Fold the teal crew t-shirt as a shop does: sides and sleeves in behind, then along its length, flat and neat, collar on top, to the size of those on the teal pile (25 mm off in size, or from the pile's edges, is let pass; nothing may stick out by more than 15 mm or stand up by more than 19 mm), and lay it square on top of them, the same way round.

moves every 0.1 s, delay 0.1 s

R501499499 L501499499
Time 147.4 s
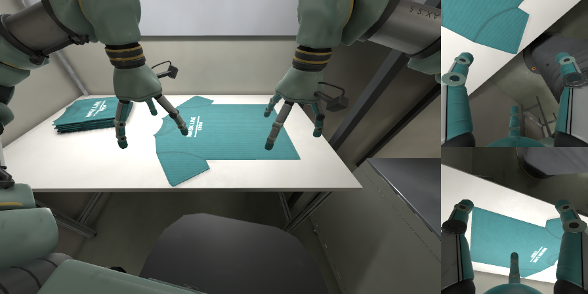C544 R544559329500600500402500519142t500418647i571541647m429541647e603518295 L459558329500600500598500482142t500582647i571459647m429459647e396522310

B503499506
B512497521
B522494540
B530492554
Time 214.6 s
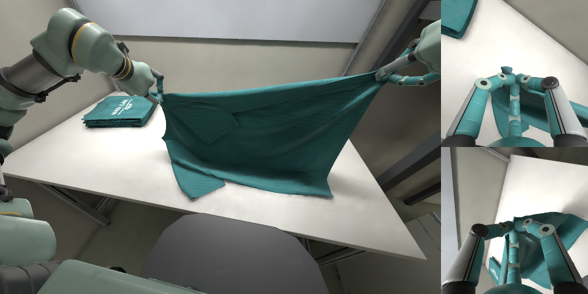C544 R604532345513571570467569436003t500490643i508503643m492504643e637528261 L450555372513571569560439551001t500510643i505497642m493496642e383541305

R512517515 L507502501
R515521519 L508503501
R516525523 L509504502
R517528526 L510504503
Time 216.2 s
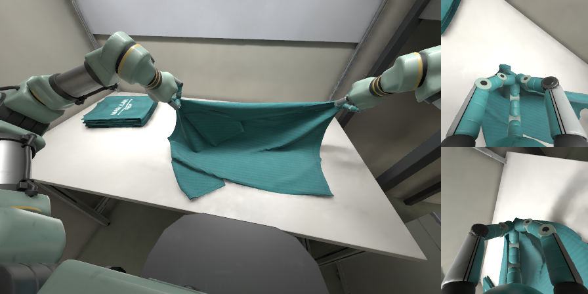C544 R620572383513571569467569436002t500490643i508503643m492504643e631551278 L462564379513571569560439551001t500510643i505497642m493496642e392544314

R507533533 L508508509
R506532533 L508508509
R505532532 L507508509
R504531531 L507508509
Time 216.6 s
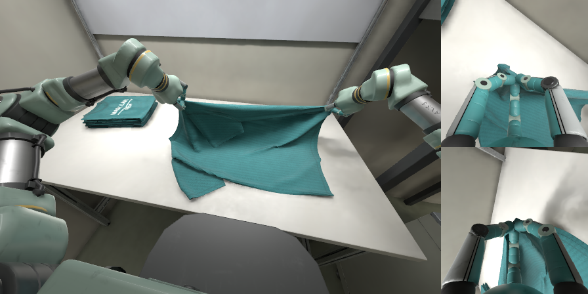C544 R622583395513571569467569436002t500490643i508503643m492504643e624557285 L465567382513571569560439551001t500510643i505497642m493496642e395546316

R502529529 L506508509
R501526526 L505507508
R500522522 L504506506
R500518518 L503504505
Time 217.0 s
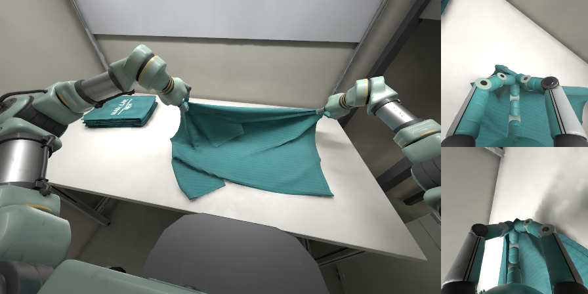C544 R622594405513571569467569436002t500490643i508503643m492504643e616561293 L467570386513571569560439551001t500510643i505497642m493496642e397547318

R499514514 L503503504
R499509510
R499505506 L501501501
hold
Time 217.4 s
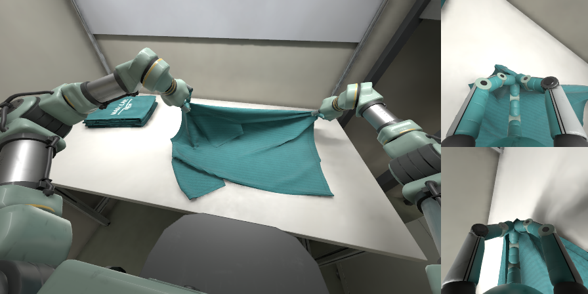C544 R622597409513571570467569436002t500490643i508503643m492504643e611562297 L468572387513571569560439551001t500510643i505497642m493496642e398548318

hold
hold
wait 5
R499499497 L500498499501500501500
R498499496
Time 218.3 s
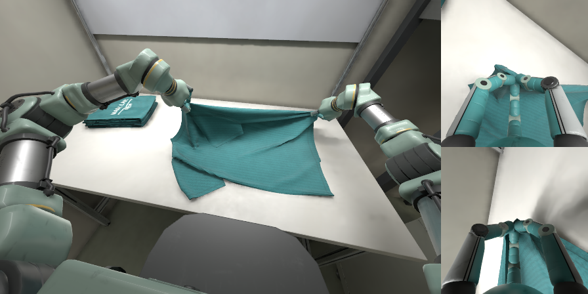C544 R622598409513570570467569436002t500490643i508503643m492504643e611563297 L468572387513571569560439551001t500510643i505497642m493496642e398548319

R497499494499500501500 L500498500
R495499492 L500498501
R493500490 L500499503
R492501487 L500500504
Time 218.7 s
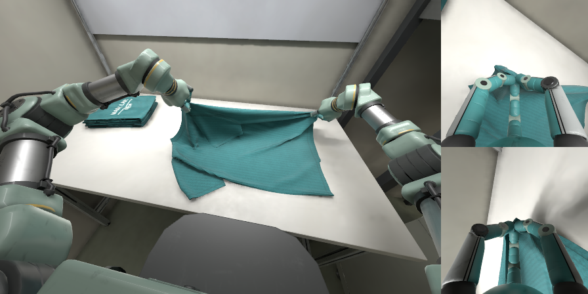C544 R621598407513571569466569435002t500490643i508503643m492504643e612563296 L468571388513570570561439551001t500510643i505497642m493496642e398548319

R491503485499500500500 L500501505
R489504483 L500501506
R488506481498500500500 L499502507
R487507480 L498504509
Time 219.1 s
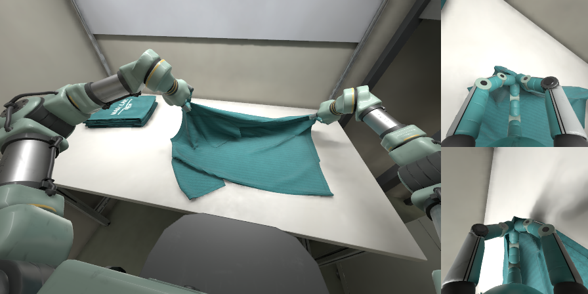C544 R617600402513572568466568435002t500490643i508503643m492504643e617565292 L468573391513570570561439551001t500510643i505496642m493496642e399549319

R488509478498500500500 L497506510
R488511478 L497508510
R489514478498500501500 L496509511
R490516480 L495511511
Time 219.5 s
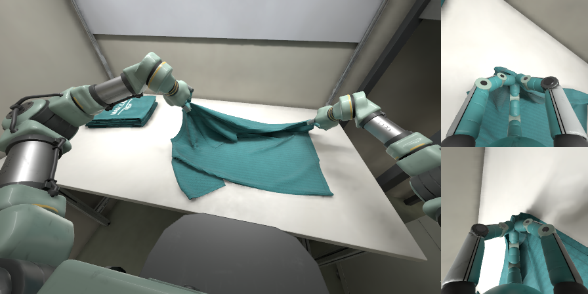C544 R614603396513573567466567434002t500490643i508503643m492504643e622567287 L467575394513570570561439551001t500510643i505496642m493496642e399551320

R492516483498500501500 L494513513
R494515487 L493515514
R496512491498499500500 L493516515
R497511493498499501500 L493517515
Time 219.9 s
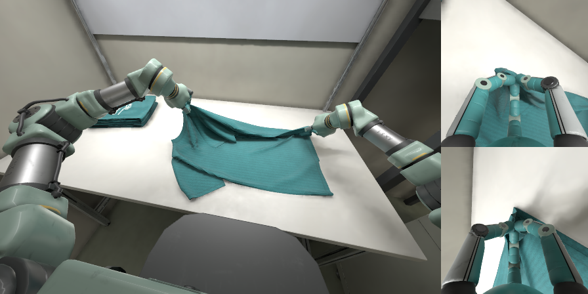C544 R612610391512575565466565432002t500490643i508503643m492504643e624570284 L464581400513571570561439551001t500510643i505496642m493496642e400554320

R497508495498499501500 L494517516
R498506496498500501500 L495517517
L495516518
R499502498498500500500 L495516518
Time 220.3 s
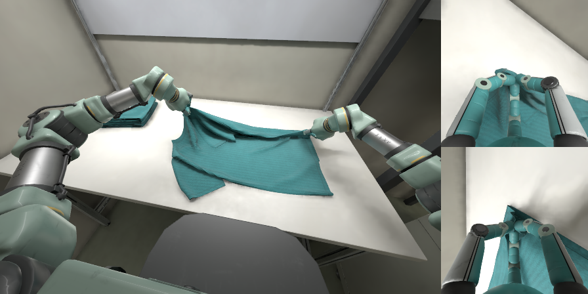C544 R611612390511576564466563431002t500490643i508503643m492504643e624571284 L463587406513571570561439551001t500510643i505496642m493496642e401558321

L496516518
R499499499498500500500 L497516518
R500499499 L497516518
R500499499498500500500 L497515518
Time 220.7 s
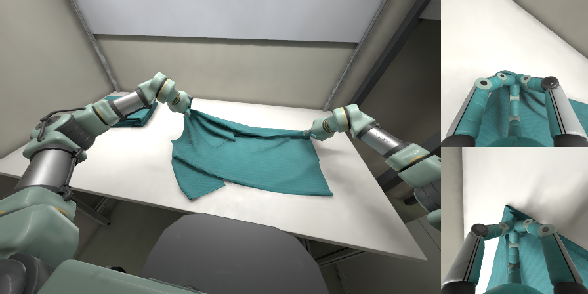C544 R611613390511577562466562429002t500490643i508503643m492504643e623570284 L461593412513571570561439551001t500510643i505496642m493496642e404562322

L497515518
R500499499498500500500 L498515519
L498515519
R500499499498500501500 L499515519
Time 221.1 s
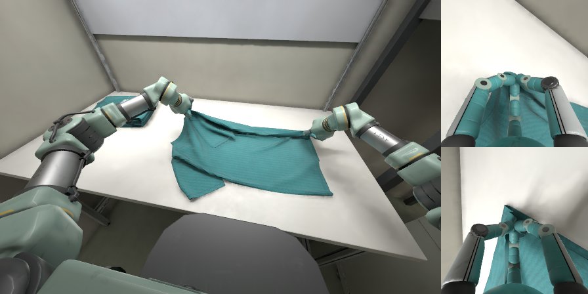C544 R611613390511579561466560428002t500490643i508503643m492504643e623570285 L461599419513571570561439551001t500510643i505496642m493496642e407565324

L500515519
L499515519
R499498499499500500500 L500515519
R499498499498500500500 L500515518
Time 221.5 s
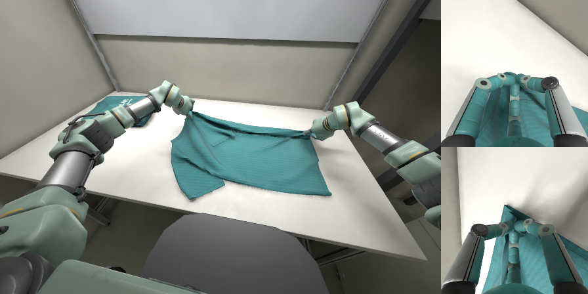C544 R611613390511580560465559427002t500490643i508503643m492504643e622569286 L460604425513571570561439551001t500510643i505496642m493496642e412567326

L501515518
R500499499498500500500 L500515518
L501514517
R500498499499500500500 L501512516
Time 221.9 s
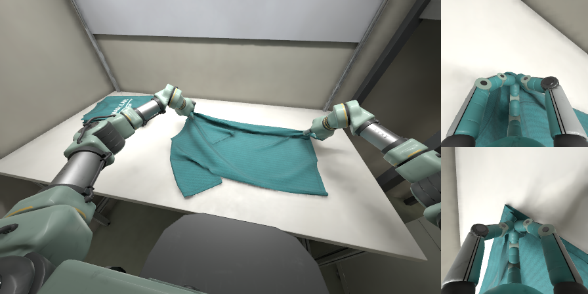C544 R611613390511581558465558426002t500490643i508503643m492504643e622569286 L461609431513571570561439551001t500510643i505496642m493496642e419570328

R499498498499500500500 L501510513
L501509511
R499498499499500500500 L500507508
L500505506
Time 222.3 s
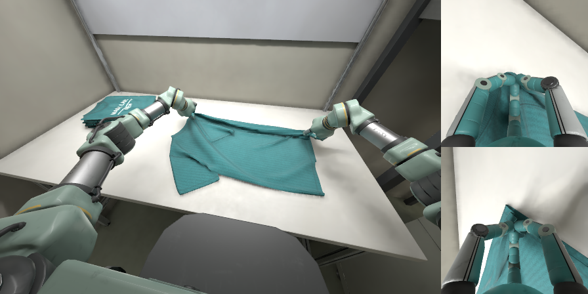C544 R611613389511582557465557425002t500490643i508503643m492504643e621568287 L461613436513571570561439551001t500510643i505496642m493496643e425571330

R500498499 L500503504
L500501502
L500500500
hold
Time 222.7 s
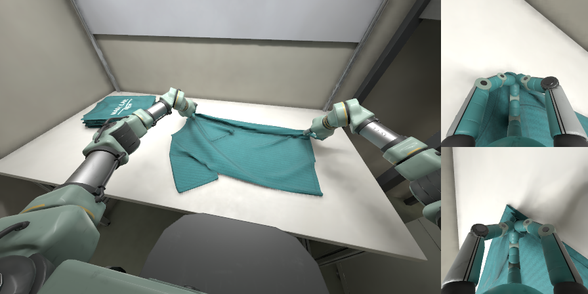C544 R611613390511582557465556425002t500490643i508503643m492504643e621568287 L461614437513570570561439551001t500510643i505496642m493496643e427571330

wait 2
L500499501
L500500502t500477485i475515477m527516476
Lt500485491i483510486m519511485
L500499500t500502499i501500499m501500498
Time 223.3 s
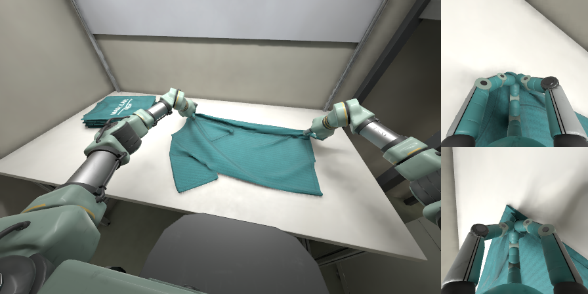C544 R611613389511582557465556425002t500490643i508503643m492504643e621568287 L461615438513571570561439551001t500510643i505496642m493496643e428571331

Lt500514503i515492504m487492503
Lt500516504i517490505m485491504
Lt500514504i517490505m485490505
Lt500505501i507496502m493496502
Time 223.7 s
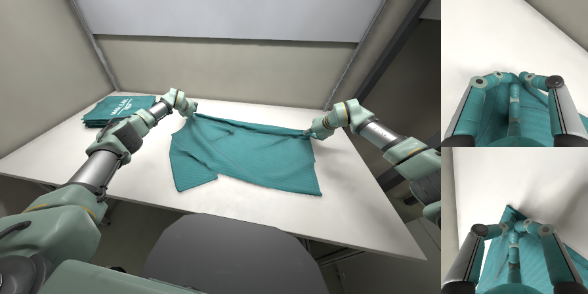C544 R611613389511582557465556425002t500490643i508503643m492504643e621568287 L461615439513570570561439551028t500523646i518489646m481489646e429571331

Lm498499500
hold
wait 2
L500497498499500500500t500503500i502499500m497498500
L500494497498500500500
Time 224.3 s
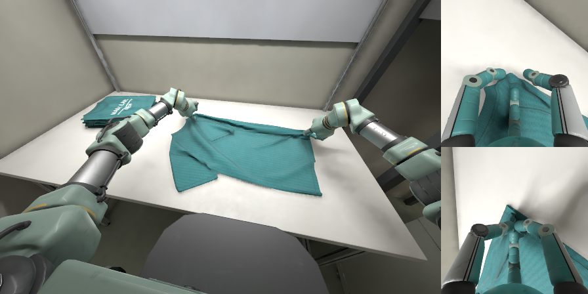C544 R611613389511582557465556425002t500490643i508503643m492504643e621568287 L461615438513571570561439551038t500527647i523487647m477487646e429571331

L499489495497500501500
L499484493495500501500
L500479489493500501500
L503475484490500502500
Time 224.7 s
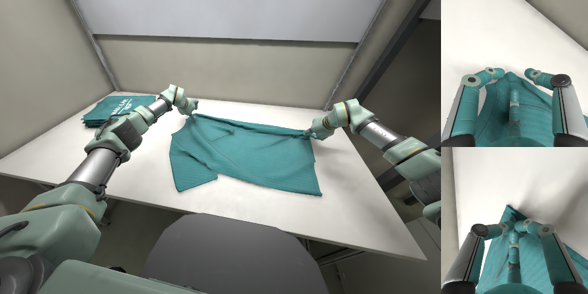C544 R611613389511582557465556425002t500490643i508503643m492504643e621568287 L461610436512575565561443555042t500529647i525486647m475485646e429568331

L507474477488500502500
L511472471486500503500
L515474464485500503500
L520475459484500503500
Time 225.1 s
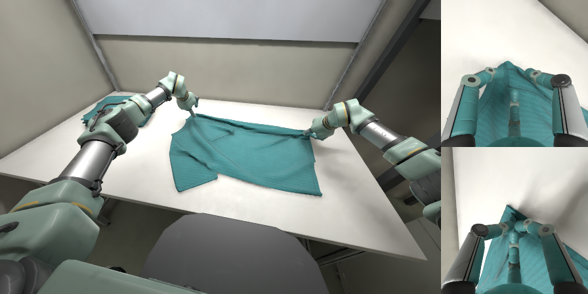C544 R611613389511582557465556425002t500490643i508503643m492504643e621568287 L464603429510583555563452562042t500529647i525486647m475485646e428559332

L523479455484500503500
L525482454483500503500
L527487453483500503500
L528490454483500503500
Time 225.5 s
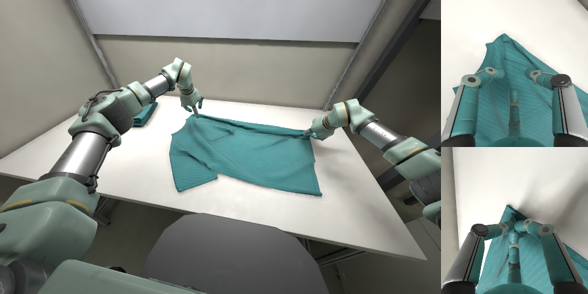C544 R611613390511582557465556425002t500490643i508503643m492504643e621568287 L472597414507592539564466569042t500529647i525486647m475485646e429551333

L528493455483500503500
L526495458484500503500
L523498463484500503500
L520500469484500503500
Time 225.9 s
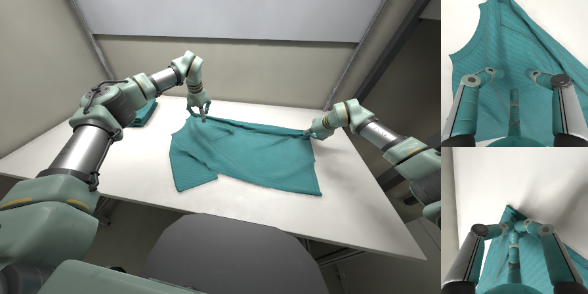C544 R611613390510582557465556425002t500490643i508503643m492504643e621568287 L481596400504598521565482574042t500529647i525486647m475485646e433547333

L514503476485500502500
L511503482487500502500
L506503489490500502500
R499498499 L504502493492500501500
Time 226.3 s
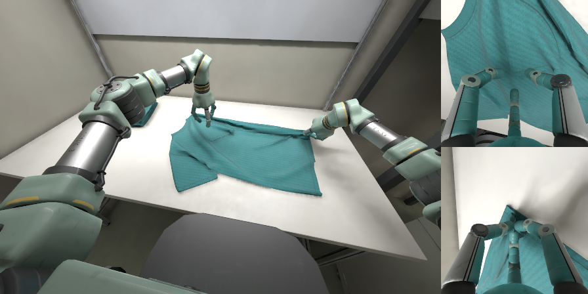C544 R611613390510582557465556425002t500490643i508503643m492504643e621568287 L486597393501600505565495576042t500529647i525486647m475485646e441545334

L501502496495500501500
L500501497496500500500
hold
L499500498499500500500
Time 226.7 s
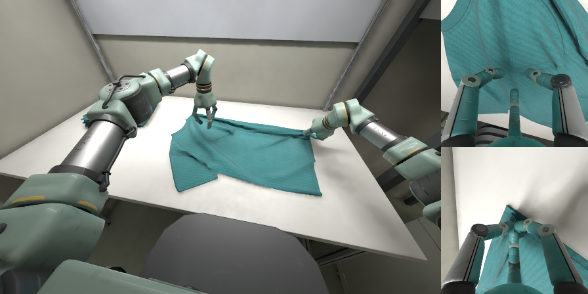C544 R611613390510582557465556425002t500490643i508503643m492504643e621568287 L486598392501600500565500576042t500529647i525486647m475485646e444544334

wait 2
L499499499
Lt500502500i502498500m498499500
L499500499500498500500
L499501499500497500500i502499500
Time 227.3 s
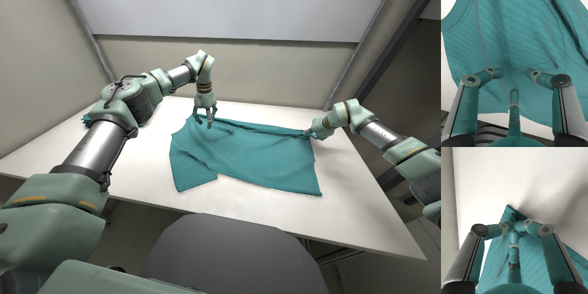C544 R611613390510582557465556425002t500490643i508503643m492504643e621568287 L486598392500600500565500576045t500530647i526485647m473485646e445545334

L499504500500494501500
L499507501500491501500
L499510501500487502500
L498513502500484502500
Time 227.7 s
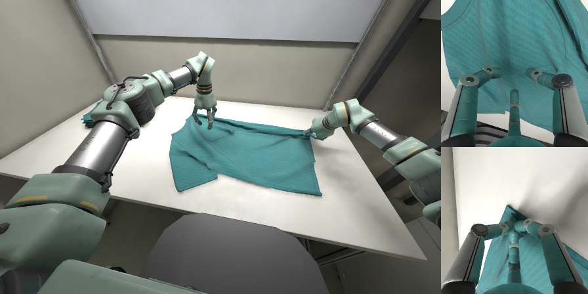C544 R611613390510582557465556425002t500490643i508503643m492504643e621568287 L486601393499600499558501582046t500531647i527485647m473484646e446546335

L498514502500482502500
L498516503500480502500
L499516502500480502500
L499517501500480503500
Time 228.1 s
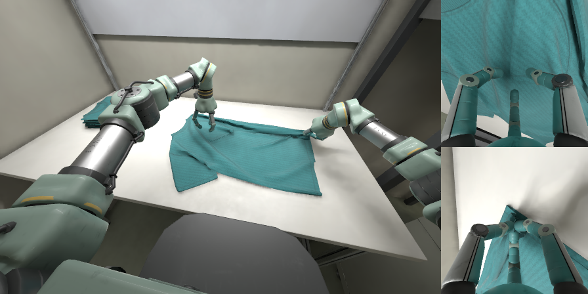C544 R611613390510582557465556425002t500490643i508503643m492504643e621568287 L486607394497600498536503593046t500531647i527485647m473484646e449549335

L499517500500480503500
L499517500500480503500
L499517500500480502500
L499515499501483502500
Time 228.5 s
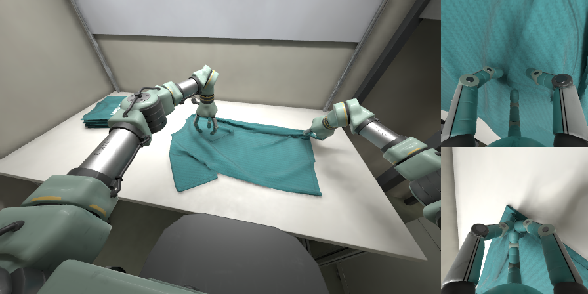C544 R611613390510582557465556425002t500490643i508503643m492504643e621568287 L486613395494600497514504599046t500531647i527485647m473484646e453553335

L498514499501488501500
L499511498
L499507498500498500500
L499505498
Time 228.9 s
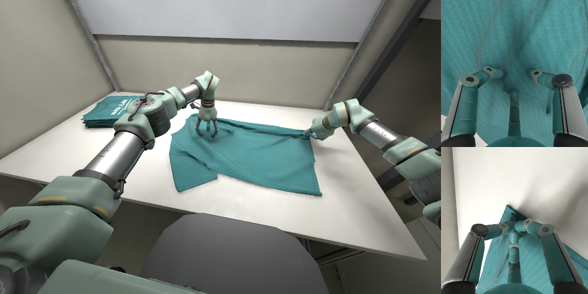C544 R611613390510582557465556425002t500490643i508503643m492504643e621568287 L485617395493600497506503600046t500531647i527485647m473484646e454556335

L499502498
hold
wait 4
L498499496
hold
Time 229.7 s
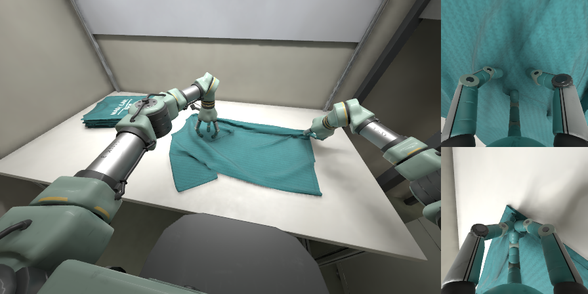C544 R611613390510582557465556425002t500490643i508503643m492504643e621568287 L486617395493600497506504600046t500531647i527485647m473484646e455556335

hold
hold
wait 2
L498500498
L498501498
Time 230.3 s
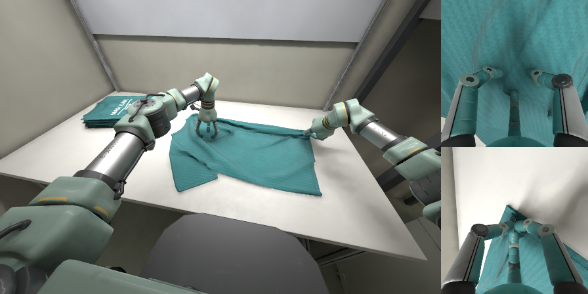C544 R611613390510582557465556425002t500490643i508503643m492504643e621568287 L485618395493600497506504600046t500531647i527485647m473484646e454556335

L498502498
L499503497t500497499i496502499m503502499
L499503497t500492497i490506496m509505497
L499503497t500488496i484509494m515509495
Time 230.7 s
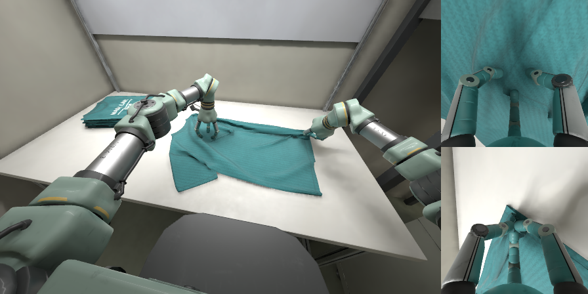C544 R611613390510582557465556425002t500490643i508503643m492504643e621568287 L485619395493600497506504600040t500528646i523487646m475486646e454557335

L498502498t500489496i486508494m514508494
Lt500494499i493504498m507504498
Lt500499501i500500501m500500501
L499500497t500502502i504498503m496498503
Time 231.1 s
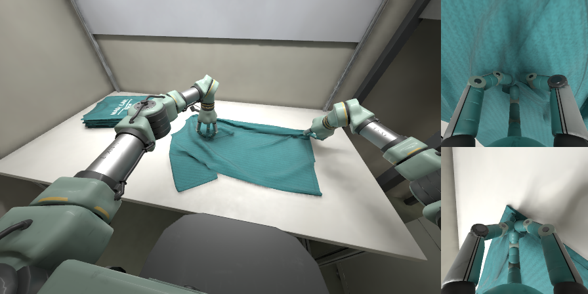C544 R611613390510582557465556425002t500490643i508503643m492504643e621568287 L485619395493600497506504600016t500519643i512493642m487492642e454557335

Lt500502502i504497503m496498503
L499501497t500502502i504498503m496498503
L499502498t500502502i503498502
Lm497498502
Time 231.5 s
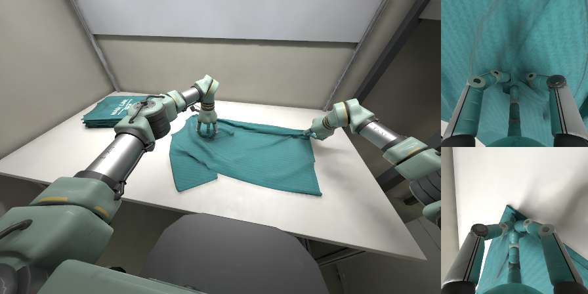C544 R611613390510582557465556425002t500490643i508503643m492504643e621568287 L485619395493600497506503600022t500519645i516490645m484491644e453557335

L499502498
Li502499501
Lt500505502i504498501m495498502
Lt500507502i506497501m493497502
Lt500508502m493496502
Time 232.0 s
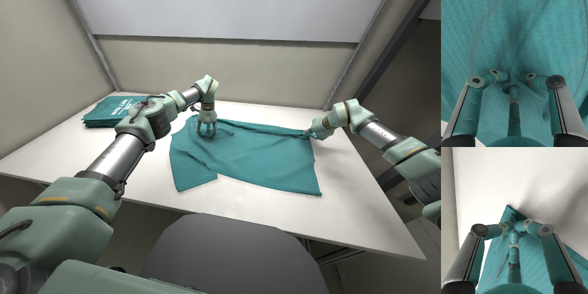C544 R611613390510582557465556425002t500490643i508503643m492504643e621568287 L485619395493600497506503600026t500520645i520489646m483490645e454557335

Lt500509502m492496502
Lt500508502i502499500m492496502
L498501498t500506502i499500500m494497502
Lt500500501i496502499m500501501
Lt500495499i490505497m507505498
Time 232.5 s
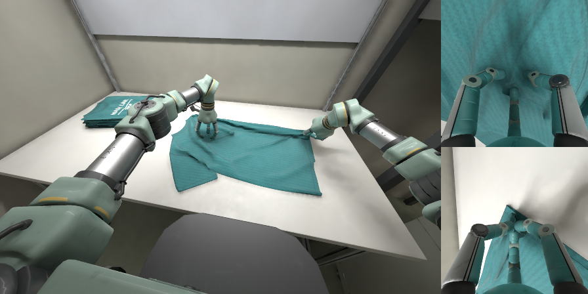C544 R611613390510582557465556425002t500490643i508503643m492504643e621568287 L485619395494600497506503600033t500524645i522487646m480488645e454557335

L499502497t500489496i485509493m514508494
Lt500483493i479512488m521512489
Li484509491
Lt500495499i494503498m506504498
